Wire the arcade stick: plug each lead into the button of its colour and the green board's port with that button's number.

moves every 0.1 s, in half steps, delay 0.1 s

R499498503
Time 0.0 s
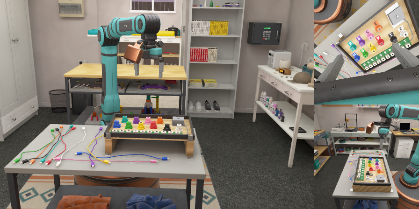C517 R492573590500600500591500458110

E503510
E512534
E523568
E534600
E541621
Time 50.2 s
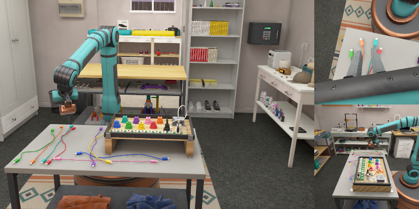C517 R388622600479584550592499540021

R477548507510496507500
R491528505505498504500
hold
R499504502
hold
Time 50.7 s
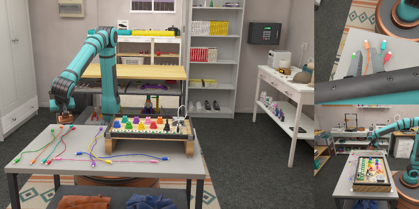C517 R384630601475580555591500542021

hold
R495508511
R490518522500498500500
R484532535
R482542540500496500500
R484550534
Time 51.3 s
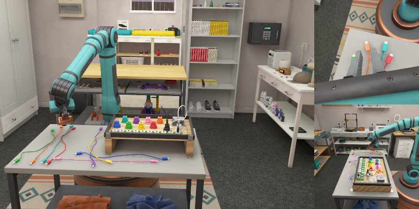C517 R383632604475580555591500543021

R490552522
R495544511
R500532504
hold
R501506503
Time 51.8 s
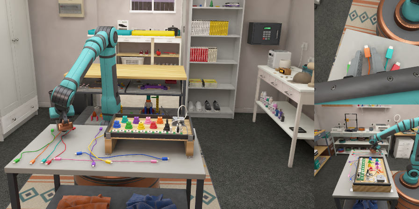C517 R381642608474580554590500544021

hold
R499498502500500500479
hold
hold
hold
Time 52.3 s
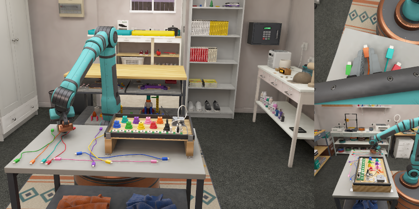C517 R381643608474580554590500544012

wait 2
R502478501498500499500
R501454498496498498500
R503422495495496497500
R502396487491494496500
R504372473487490494500
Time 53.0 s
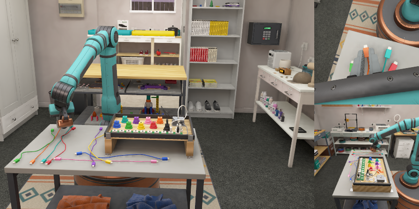C517 R381635607474581552589500545011

R507352459482488491500
R510344442479484489500
R514344428477482488500
R516350415476480486500
R521358403475480483500
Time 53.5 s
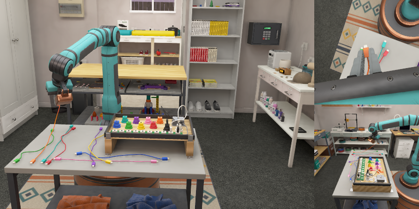C517 R383607597475589539585500553011

R534370396474478481500
R550382389473478479500
R566396385474476478500
R584410383473476476500
R597426383474474476500
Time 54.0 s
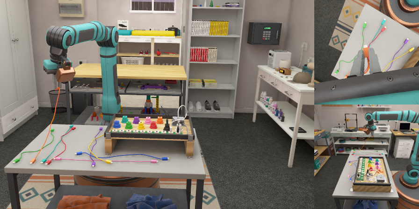C517 R390585578482596522577500564011

R607438386473474473500
R613450390474474472500
R617458391473474470500
R621466395475474469500
R623472398476474468500
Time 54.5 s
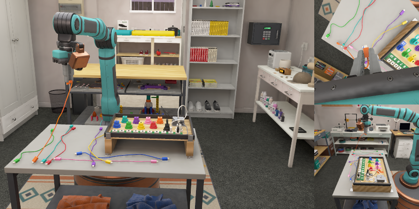C517 R412572554498600501563500577011

R626478401477476467500
R626480405478476467500
R628484411479476466500
R629486416481476467500
R633488422482476466500
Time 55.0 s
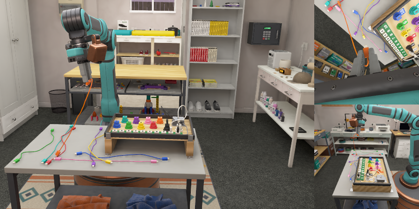C517 R436568535520597489549500587011

R636492428484476466500
R642496440485476465500
R646502453487476466500
R651510471488476466500
R654518493489478466500
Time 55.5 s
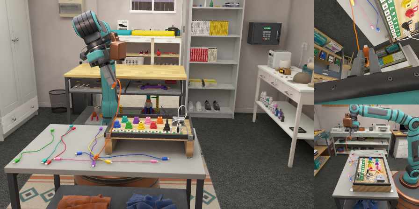C517 R463567522543589485534500594011

R653530513490478465500
R649544534492478467500
R641560550493478469500
R627578566494480468500
R610596577496480470500
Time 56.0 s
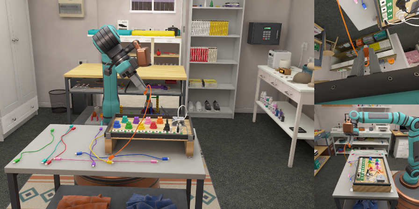C517 R493575526563577488519500598011

R591612585495482470500
R571632580498484474500
R553642570499484476500
R535638549500488480500
R521622532499490484500
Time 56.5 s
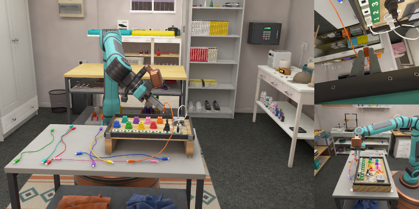C517 R509598540577564494507500600011

R509590517
R503562512
R500534506
hold
hold
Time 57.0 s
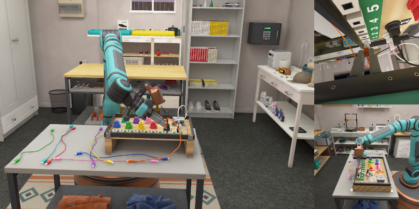C517 R511614543580559496504500600011

hold
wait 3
R490496504
R484498505
R482504505
R488512505
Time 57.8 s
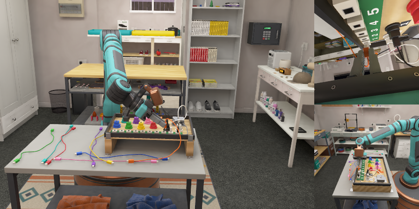C517 R510614543580559496504500600011

R496516502
R500516502
R500516502
R500518502
R502520502500500502500
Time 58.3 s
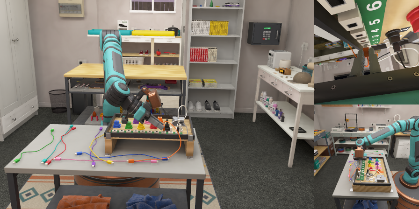C517 R509617543580559497504500600011

R504522502
R504524502
R504514502
R502506502
R500496502502500502500
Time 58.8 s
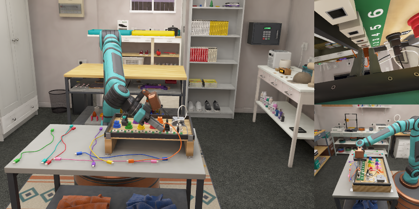C517 R509619543581559496504501600011

R500494502
hold
hold
hold
R500494502498500500510
hold
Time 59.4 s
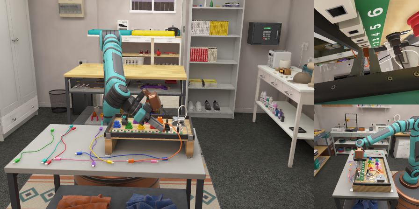C517 R509619543580560497504500600011

hold
hold
R496486502
R488466502
R480442501500498506500
